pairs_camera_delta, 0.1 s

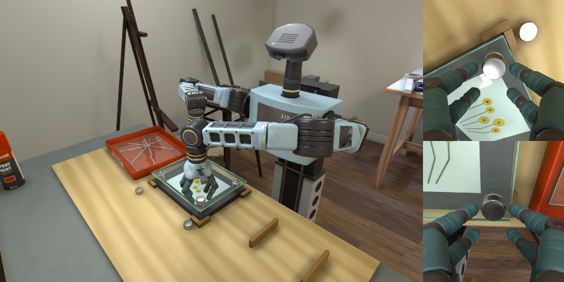R -57 40 1062, 2 88 47, -70 -32 64, 35, tips 18 -26 131, 19 26 131, -19 25 131, -19 -26 131. L -39 170 814, 3 88 47, -96 15 -22, 36, tips 18 26 131, 19 -26 131, -19 -25 131, -19 26 131. Base. Camera 613, -2 -88 -47

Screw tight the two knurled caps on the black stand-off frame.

R: position x=-11 y=-2 z=+5 rotation rx=-0.9 ry=-34.4 rz=-18.3 grip=+1 thumb thumb_x=+0 thumb_y=+0 thumb_z=+0 index index_x=+0 index_y=+0 index_z=+0 middle middle_x=+0 middle_y=+0 middle_z=+0 ring ring_x=+0 ring_y=+0 ring_z=+0 | L: position x=-10 y=+3 z=-6 rotation rx=-0.8 ry=-34.0 rz=-18.0 grip=-1 thumb thumb_x=+0 thumb_y=+0 thumb_z=+0 index index_x=+0 index_y=+0 index_z=+0 middle middle_x=+0 middle_y=+0 middle_z=+0 ring ring_x=+0 ring_y=-1 ring_z=-1 | base forward=+0 left=+0 turn_left=+0.0
